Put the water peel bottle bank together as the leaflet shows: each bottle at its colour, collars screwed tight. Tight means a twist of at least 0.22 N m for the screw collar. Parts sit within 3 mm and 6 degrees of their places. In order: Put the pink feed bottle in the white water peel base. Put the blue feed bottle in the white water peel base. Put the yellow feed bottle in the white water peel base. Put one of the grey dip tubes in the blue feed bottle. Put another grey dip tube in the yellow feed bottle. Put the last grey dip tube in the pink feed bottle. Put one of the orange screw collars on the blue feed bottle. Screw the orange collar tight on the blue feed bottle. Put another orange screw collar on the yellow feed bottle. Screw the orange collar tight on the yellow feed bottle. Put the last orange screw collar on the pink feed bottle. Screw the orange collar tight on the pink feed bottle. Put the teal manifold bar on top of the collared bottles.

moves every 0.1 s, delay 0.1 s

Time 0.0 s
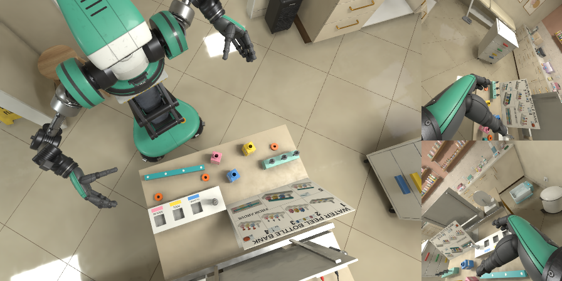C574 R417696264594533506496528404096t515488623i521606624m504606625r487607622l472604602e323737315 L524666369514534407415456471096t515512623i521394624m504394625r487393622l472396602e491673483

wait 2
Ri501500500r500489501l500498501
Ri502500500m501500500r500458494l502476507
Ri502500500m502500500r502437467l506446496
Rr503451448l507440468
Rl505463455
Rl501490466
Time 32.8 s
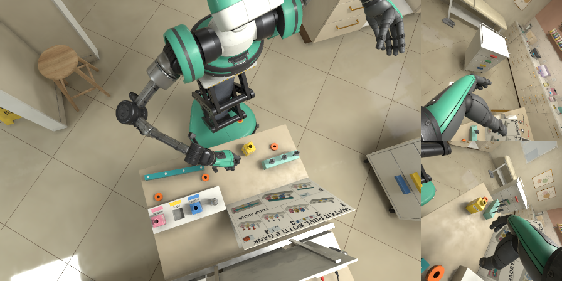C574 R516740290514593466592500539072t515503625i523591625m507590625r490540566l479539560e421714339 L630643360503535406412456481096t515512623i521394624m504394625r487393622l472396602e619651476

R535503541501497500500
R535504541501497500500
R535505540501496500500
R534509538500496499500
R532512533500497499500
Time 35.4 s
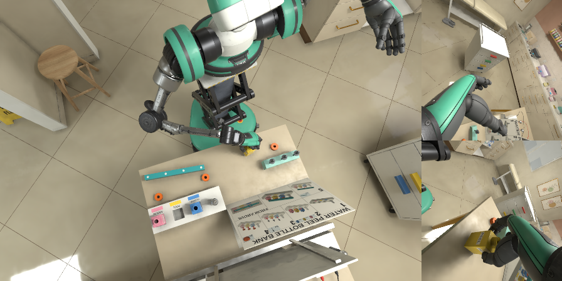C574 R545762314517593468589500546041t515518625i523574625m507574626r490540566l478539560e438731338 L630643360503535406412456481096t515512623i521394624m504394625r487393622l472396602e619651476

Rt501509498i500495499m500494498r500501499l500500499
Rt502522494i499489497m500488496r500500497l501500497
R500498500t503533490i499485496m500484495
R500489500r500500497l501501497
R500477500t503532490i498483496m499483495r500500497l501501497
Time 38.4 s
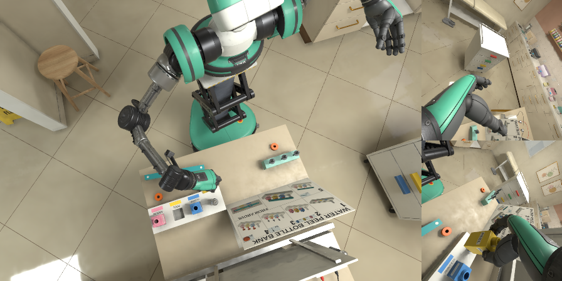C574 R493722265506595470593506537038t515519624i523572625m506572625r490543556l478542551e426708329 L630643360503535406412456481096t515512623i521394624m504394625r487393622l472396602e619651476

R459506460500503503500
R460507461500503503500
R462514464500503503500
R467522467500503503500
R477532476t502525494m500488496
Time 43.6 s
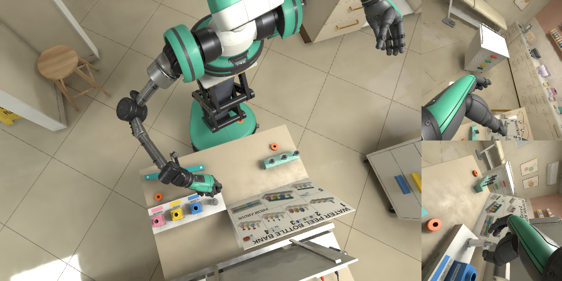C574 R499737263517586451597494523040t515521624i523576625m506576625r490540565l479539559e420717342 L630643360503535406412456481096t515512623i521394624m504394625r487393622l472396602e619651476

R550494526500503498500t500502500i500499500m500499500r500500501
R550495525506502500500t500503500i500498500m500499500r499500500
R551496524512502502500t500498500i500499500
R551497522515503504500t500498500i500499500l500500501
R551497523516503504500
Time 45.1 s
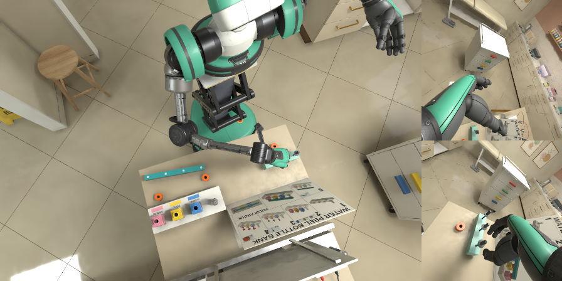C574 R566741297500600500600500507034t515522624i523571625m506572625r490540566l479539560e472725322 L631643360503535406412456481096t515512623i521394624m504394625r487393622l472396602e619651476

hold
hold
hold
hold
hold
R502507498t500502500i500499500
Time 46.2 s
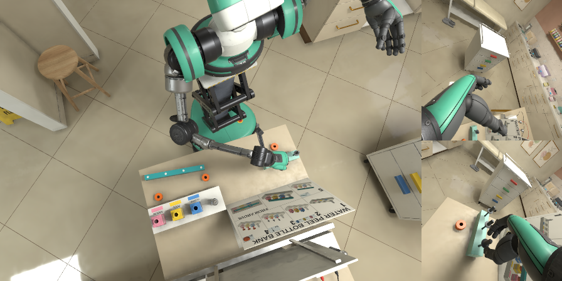C574 R568750296500600501600500506025t515528624i523568625m506569625r490540565l479539559e472728324 L630643360503535406412456481096t515512623i521394624m504394625r487393622l472396602e619651476

Rt500496501
Rt500501500i500498500m500497499
Rt500504500i500496500m500494499
Rt500505500
Ri500496500m500495500
Rt500503500i500496500m500496500
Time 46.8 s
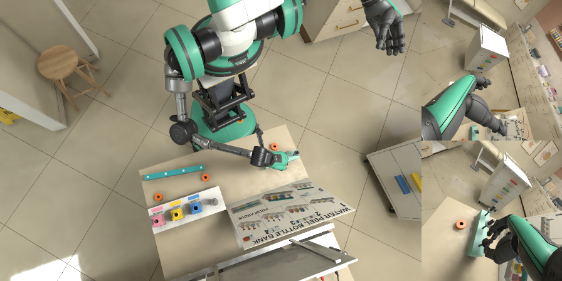C574 R568750296500600501600500506021t515529624i523566625m506564625r490540566l479539560e472728324 L630643360503535406412456481096t515512623i521394624m504394625r487393622l472396602e619651476

Rt500504500i500496500m500496500
Ri500496500m500496500
Rt500504500i500496500m500496500
Rt500504500i500496500m500496500
Rt500504500i500496500
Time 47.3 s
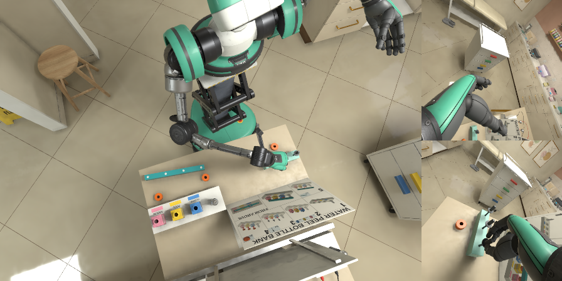C574 R568750296500600501600500506011t515533624i523560625m506558625r490540566l479539560e472728324 L630643360503535406412456481096t515512623i521394624m504394625r487393622l472396602e619651476

Ri500499500r500500499l500500499
Rt501510497i499496499m500495498r500500498l500500498
R500499501t501516494i499493497m499492496r500500497l501500497
R500494500t501513495m499494497r500500497
R500488500m500494498r500500497l501501497
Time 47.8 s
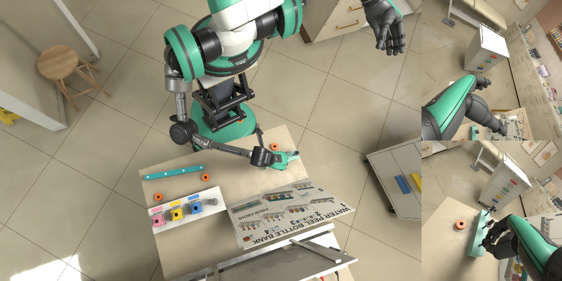C574 R568750296500600501600500506003t516538624i523557625m506555625r490540564l479539558e472728324 L630643360503535406412456481096t515512623i521394624m504394625r487393622l472396602e619651476

R500481500t500510497i498493498r500500497
R500479500r500500497l500500498
R499485500m500496498r500500497l500500498
Rt500509497i499494498m500497498l500500498
Rt500507498i499495499m500498499r500501497l500501498
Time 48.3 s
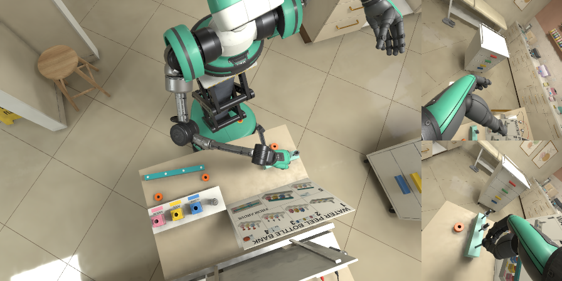C574 R568742296500600501600500506002t516538624i524557625m506553625r491540559l479540554e473725322 L630643360503535406412456481096t515512623i521394624m504394625r487393622l472396602e619651476

Rt500506498m500499499l500501498
R500497500t499505498i499496498
R500486500t499504499m500499500r499502499l500501499
R499474499499500500500t499503499i499497499r499502500
R489467494497500499500t500506498i499495498l500500501
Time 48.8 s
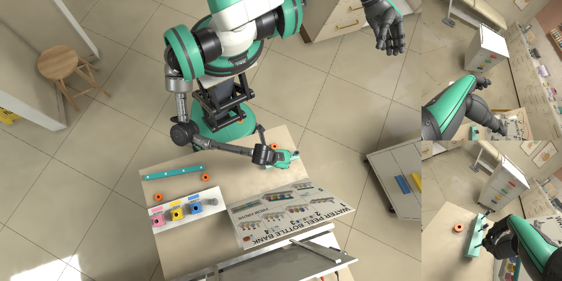C574 R568740296500600501600500506003t516537624i524557625m506554625r490541557l478541552e474725321 L630643360503535406412456481096t515512623i521394624m504394625r487393622l472396602e619651476

R477467488494500497500t500507498m500498499l501500500
R465472482491500495500
R457478479489500495500i499495499r500500499l500500499
R454482476489500495500e461500505
R454483475490500495500
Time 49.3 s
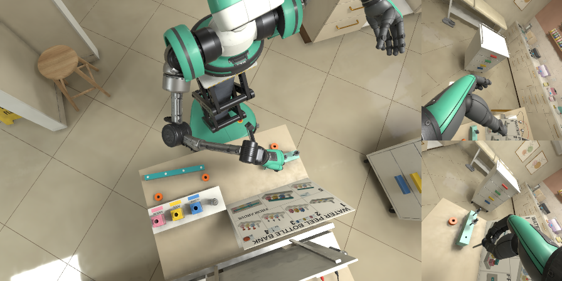C574 R553724288507599486600494506003t515538624i524557625m506554625r490542557l478542551e459721320 L630643360503535406412456481096t515512623i521394624m504394625r487393622l472396602e619651476

R454484475490500495500t500506498
R454484475490501495500t500505499i499496499
R454486475490501495500t500504499m500499500r500500501l501500501
R453487475492500496500i499497499r500500502
R454488473499500500500t500503499l501499502
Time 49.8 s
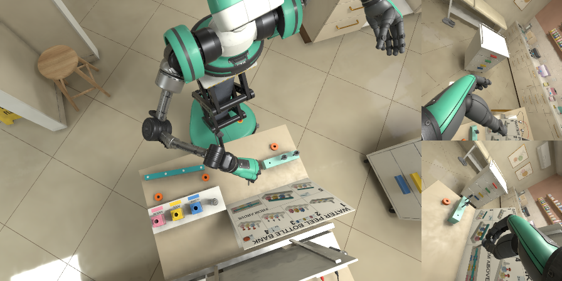C574 R530716274516593469599485507003t515537624i524557626m506554625r490542557l478541552e440719325 L630643360503535406412456481096t515512623i521394624m504394625r487393622l472396602e619652475

R454488471506500504500t500502499m500500499r500499502l500499502
R455488470511500506500t500501499i499498499m500501500r500499503l500499503
R455490470512501506500r500499503
R454491470512501506500t500504499i499496499m500499500
R454492471512500507500t500508498i499494498m500497499r500500499l501500500
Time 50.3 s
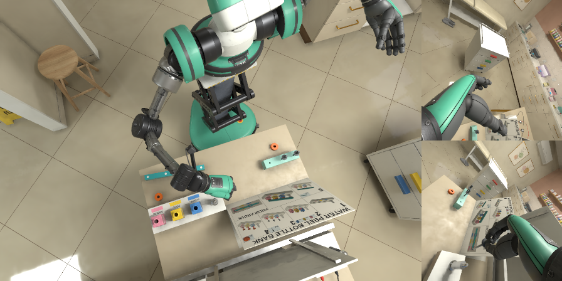C574 R508711261512597479599490506005t515536624i524557625m506554625r490541561l478540555e437711322 L630643360503535406412456481096t515512623i521394624m504394625r487393622l472396602e619652475

R455492471513500508500t501510497r500501497l500501498
R458494472513501508500i499494498
R467497478509501506500t501508498i499495498r500501497l500501498
R477501485t500506498l500501498
R487502492i499496498m500498499
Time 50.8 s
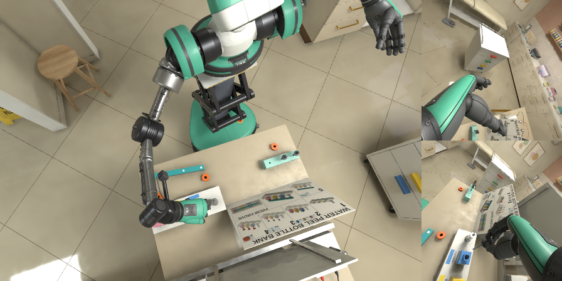C574 R486708248501600500600499504003t515538624i524557625m506554625r490542558l478541553e443698314 L630643360503535406412456481096t515512623i521394624m504394625r487393622l472396602e619651475

R494501497t500505499i499496499
Rm500499500l501499500
R500500500
hold
Rt500503499i499497499r500500501l500500501
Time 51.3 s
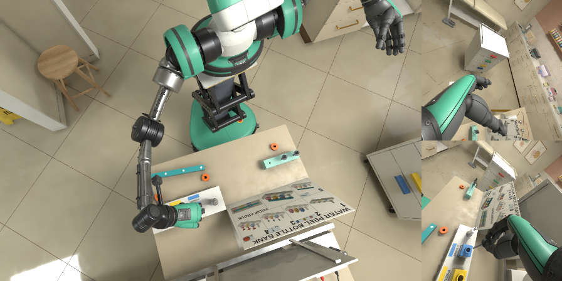C574 R483708246500600500600500504003t515537624i524557626m506554625r490542557l478541552e443697313 L630643360503535406412456481096t515512623i521394624m504394625r487393622l472396602e619651475

R500500500t500502499m500499499r500499502l500499502
Rt500501499i499498499m500500499r500499503l500499503
R500502500m500501500r500499503l501499503
R499511500500500499500t500503499r500500503
R499521500500500497500t501506499i499496499m500498500r500500501
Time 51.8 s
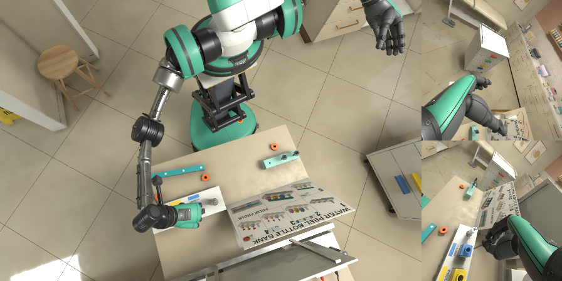C574 R483709246500600500600500504004t515536624i524557625m506554625r490541560l478540555e443697313 L630643360503535406412456481096t515512623i521394624m504394625r487393622l472396602e619651475

R499528500t501509498i499494498m500496499r500501498l500501498
R499530499500500498500
R499528500t501507498r500500497
R500524500500500499500t500505499i499496499m500498499r499501497l500501498
R500514500t500504499m500499499r499500499l500500499
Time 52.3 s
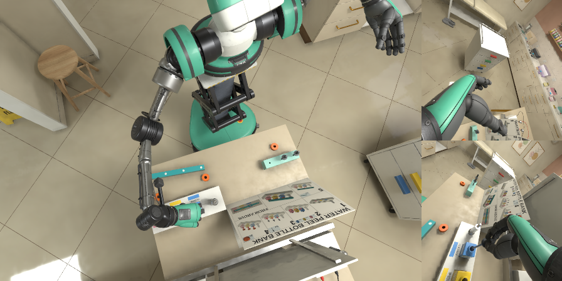C574 R482723246503600500600497504003t516537624i524557625m506554625r490542559l479541554e440704317 L630643360503535406412456481096t515512623i521394624m504394625r487393622l472396602e619652475

Rt500503499i499497499r500500501l500500501
Rt500502499m500501500r500499503l501499502
Ri499498499r500499503l501499503
R500501500t500502499r500499503
R501510500t500503499m500499500
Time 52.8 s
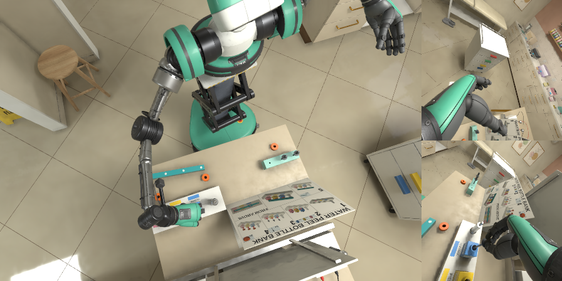C574 R482725246504600500600496504004t515537624i524557625m506554625r490541560l479540555e440705317 L630643360503535406412456481096t515512623i521394624m504394625r487393622l472396602e619652475

R501520500t500505499i499496499
R500529500t500506498i499495498m500498499r500501499l500500499
R500531500m500498499r500501498l500501498
R500528500t500505499i500496499r500501498
R500522500i499496499r500500498
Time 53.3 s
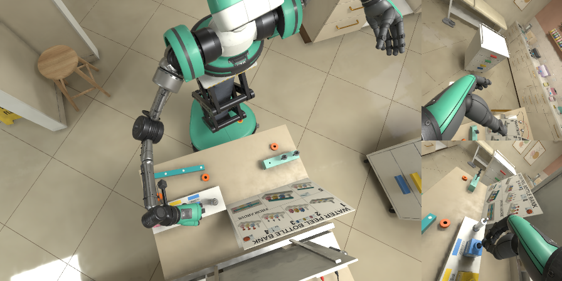C574 R482736246504600500600496504003t515537624i524557625m506554625r490541561l479540555e440709319 L630643360503535406412456481096t515512623i521394624m504394625r487393622l472396602e619652475

R500517501t501507498i499495498m500498499r500500498l500500499
R500513501t501506498i499496498
R500507500t501504499i499497499m500499500
Rt500503499r500500501l501500501
Rt500504499i499496499
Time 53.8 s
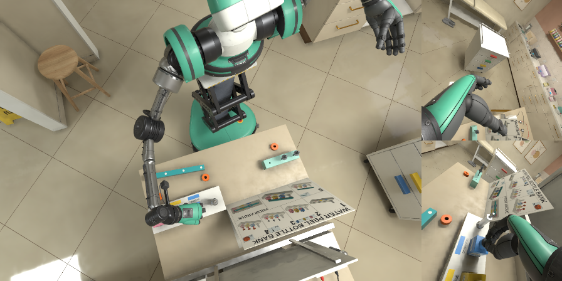C574 R483744246504600500600496504003t515537624i524557625m506554625r490541559l478541553e440711321 L630643360503534406412456481096t515512623i521394624m504394625r487393622l472396602e619651475

hold
Rt500503499i500497499
Rt500501500i500499500
R499501500t500499500i500501500m500501500
Rt500499500i499502500m500502500
R500497500t500498500i499502500m500503500
R500486500t500497500i500503500m500503500
R502474501t500494500i500505500m500508500r500500501
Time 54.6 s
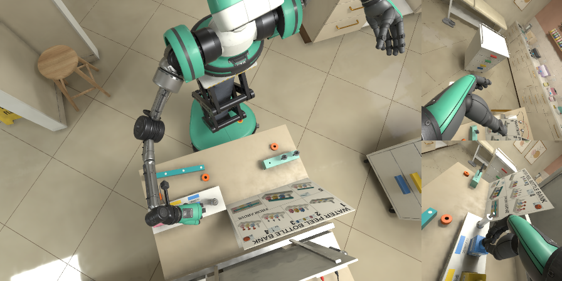C574 R483744246504600500600496504007t515535624i524559625m506555625r490541560l479541554e440711321 L630643360503535406412456481096t515512623i521394624m504394625r487393622l472396602e619652475

R513471508497501498500t500491500i500509500m500512500r500499503l500499502
R527475517494502496500i500507500r500498503l500498503
R539484525491504494500r500499503
R545491529491504493500r500500502l500500502
R548495530491504493500r500500502l500500502
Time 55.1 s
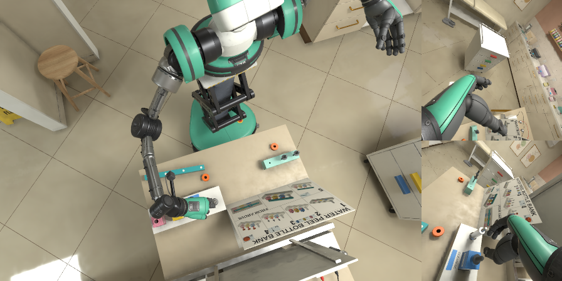C574 R492732251508599492600492502027t515526624i524568625m506568625r490540563l479539557e436713324 L630643360503535406412456481096t515512623i521394624m504394625r487393622l472396602e619651475

R549496529491504494500r500500502
R550497529491503494500
R550498529491503494500
R549498529491503493500
R549499529493503494500t500497500i500503500m500503500
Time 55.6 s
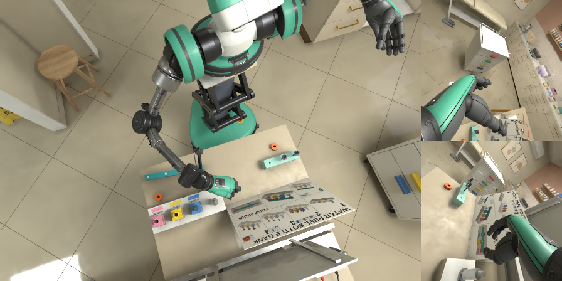C574 R518730265516595475598483497028t515525624i524568625m506568625r490540566l478539559e435722331 L630643360503535406412456481096t515512623i521394624m504394625r487393622l472396602e619651475

R549500528498504497500
R551500527503504501500
R551501526507503504500
R551502526510503505500
R550504526510504505500
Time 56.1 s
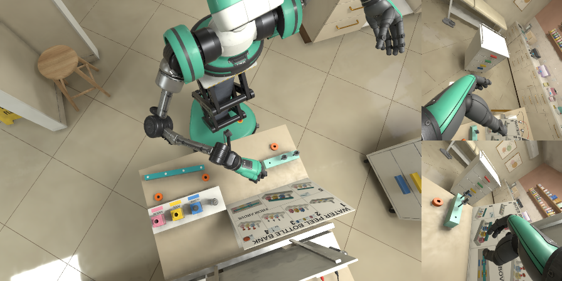C574 R543731280516595473598481491034t515523624i524571625m506571625r490540566l478539559e447728329 L630643360503535406412456481096t515512623i521394624m504394625r487393622l472396602e619651475

R550504526510504505500
R550505526510504505500
R550506525511504506500
R548509524511503506500
R544512522509503505500
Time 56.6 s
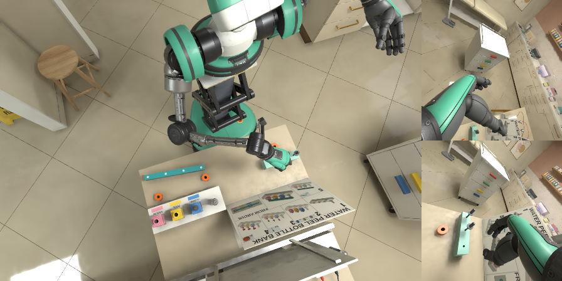C574 R569734293505599491598494481034t515522624i524571625m506571625r490540566l478539559e473727323 L630643360503535406412456481096t515512623i521394624m504394625r487393622l472396602e619651475

R530517516506502502500
R516520509
R505515503
R501508501
hold
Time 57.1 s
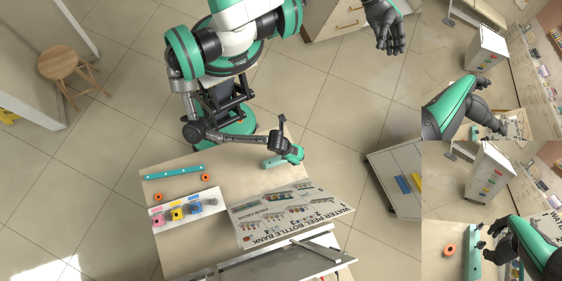C574 R582742301500600500598500478034t515522624i524571625m506571625r490540566l478539559e485728325 L630643360503535406412456481096t515512623i521394624m504394625r487393622l472396602e619651475

hold
hold
hold
hold
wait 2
R500508500t500503500i500499500m500499500
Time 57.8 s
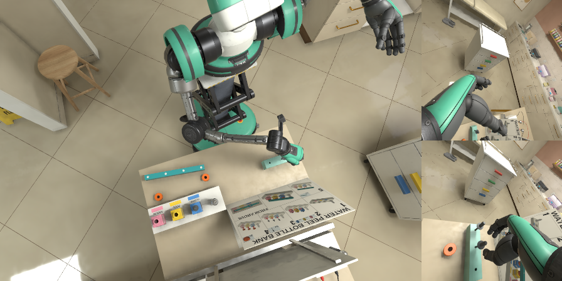C574 R582743301500600500598500478034t515522624i524571625m506571625r490540566l478539559e485728326 L630643360503535406412456481096t515512623i521394624m504394625r487393622l472396602e619652475

R500515500t501508498i500496499m500497499r500500499l501500499
R499519500500501501500t500501500i500499500m500499500r500500501l500500501
R500517500t500506499i500497500m500497500r500500499l500501500
R500511500t500498501i500499501m500499501r500500501l500500501
Rt500503500i500498500m500498500r499500500
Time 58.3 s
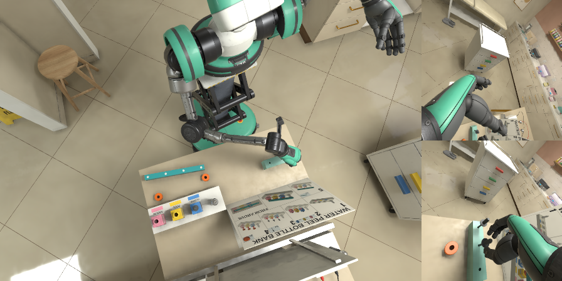C574 R582750301499600500597501477025t515528624i524568625m506569625r490540565l478539559e484730327 L630643360503535406412456481096t515512623i521394624m504394625r487393622l472396602e619652475

Rt500497501r500500501
Rt500501500i500496500m500497500
Rt500504500i500495500m500496500
Ri500495500m500496500
Rt500504500i500494500m500495500
Rt500503500i500495500m500495500
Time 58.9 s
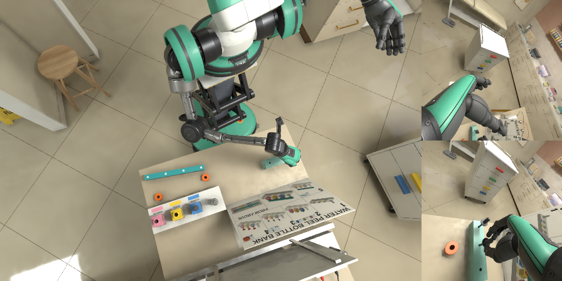C574 R582750301500600500597500478018t515531624i524563625m506564625r490540566l479539560e483730327 L630643360503535406412456481096t515512623i521394624m504394625r487393622l472396602e619651475

Rt500503500i500495500m500495500
Rt500504500m500495500
Rt500504500i500498500
Rt500502499i500498499m500499499
Rt500508497i499495498m500497498r500500498l500501498
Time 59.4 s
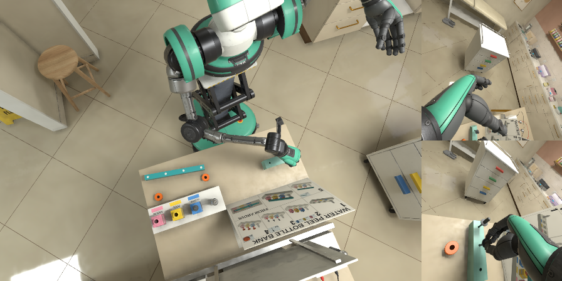C574 R582750301500600500597500478007t516535624i524557626m506557625r490540566l479539560e483730327 L630643360503535406412456481096t515512623i521394624m504394625r487393622l472396602e619651475

R500499500t501512496i498493498m500494497r500500497l501500497
R500494500t501513496r500500497l501500497
R500487500t501513495i499493497m500494497r500500497l501501497
R500481500t501512496i499493497r500500497l501500497
R499479500t501511496r500500497l500500498
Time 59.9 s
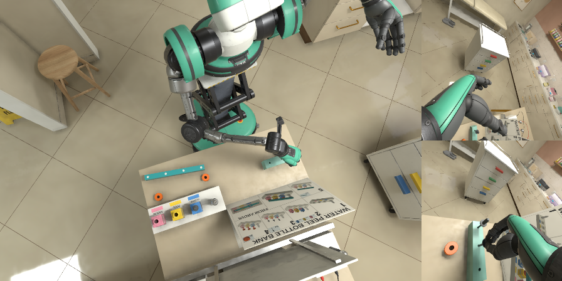C574 R582748301500600500597500478003t515537623i523555625m506556625r490540563l479539556e484730327 L630643360503535406412456481096t515512623i521394624m504394625r487393622l472396602e619652475

R499485500i498495498r500500497l500500498
Rr500500497l500500498
Rl500501498
Ri499494498m499494498r499501498l500501498
R500498500
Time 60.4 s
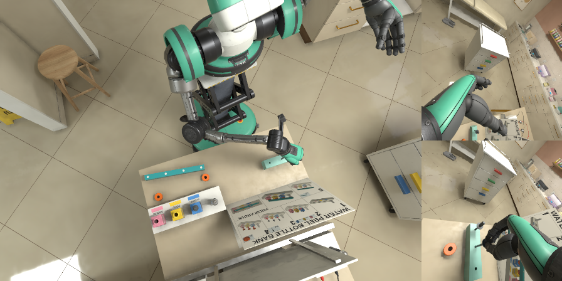C574 R582742301500600500597500478003t515537623i523555625m507556624r491540558l479540553e485728325 L630643360503535406412456481096t515512623i521394624m504394625r487393622l472396602e619652475

R500487500
R498474499i499493498r500502499l500501499
R488468495497499499500
R476468489495499498500
R463475483493500497500t501510497i498496498r500501499
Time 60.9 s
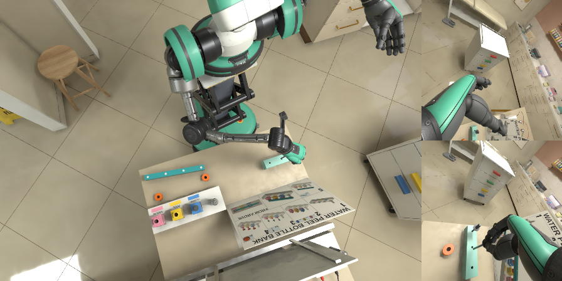C574 R581734300500600499598499478002t516538623i524554625m506556625r490542556l478541551e485725323 L631643360503535406412456481096t515512623i521394624m504394625r487393622l472396602e619651475

R455481480492500496500t501509497
R451486478491500496500t501508498m500495498
R451487477492500496500i499496499
R452488477492500497500
R452488477493500497500
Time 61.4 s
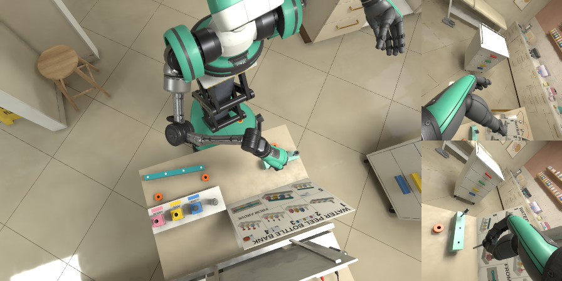C574 R559724289508598484597489479003t516537624i523554625m506556625r490543556l478542551e466725322 L630643360503535406412456481096t515512623i521394624m504394625r487393622l472396602e619652475

R452488477493500497500t500507497m500496498
R452488477492500497500t500506498i500497498m500497498e461498513
R452489477492500496500t500505499i500497499m500497499e463498515
R451490477493500497500t500506498m500497498e464497516
R451491476496500498500t500508498i499496499m500495498
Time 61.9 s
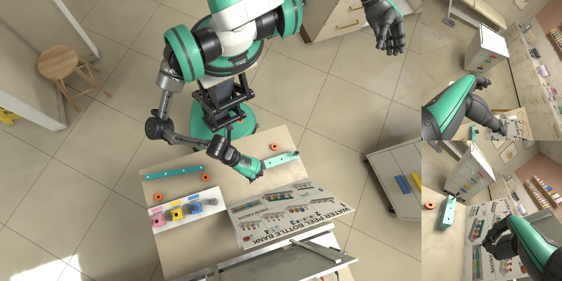C574 R534717277514595471596480481003t516537624i524554625m506556625r490543556l478542551e445724327 L630643360503534406412456481096t515512623i521394624m504394625r487393622l472396602e619651476

R452490475499500500500t500507498
R452491475503500502500
R452492474507500504500t500506498m500496499
R452492474509500504500t500505498i499497499m500497499
R452492474509500505500i499498499r500500501l500500501
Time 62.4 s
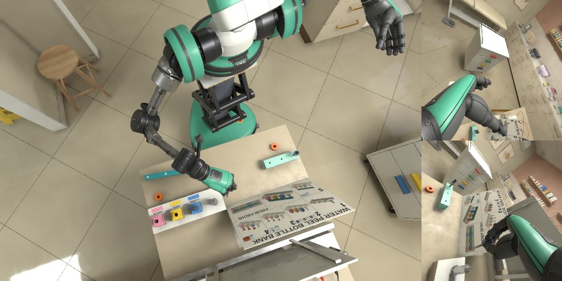C574 R510712264514595471596480482003t516537624i524554625m506556625r490543556l478542551e433719330 L630643360503534406412456481096t515512623i521394624m504394625r487393622l472396602e619652476

R452493474508500505500t500504499r500500502
R452493474508501505500l501499502
R452494474509501505500t500506498i499497499m500496498
R452494473509500505500
R453495473509500505500l500501499
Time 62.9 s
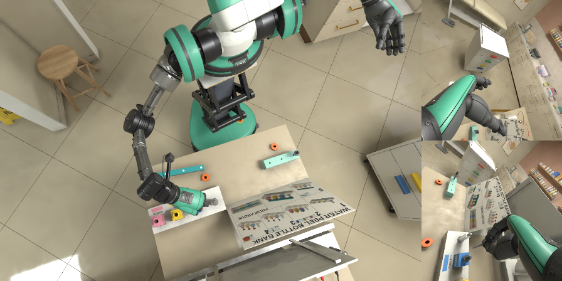C574 R482709250506599488597491479003t516537624i524554625m506556625r490543558l479541553e431705323 L630643360503534406412456481096t515512623i521394624m504394625r487393622l472396602e619652476

R455495474509500505500r500500499
R464498480507500504500t500507498m500496498
R475502487
R486503493m500495498r499501499
R494501497
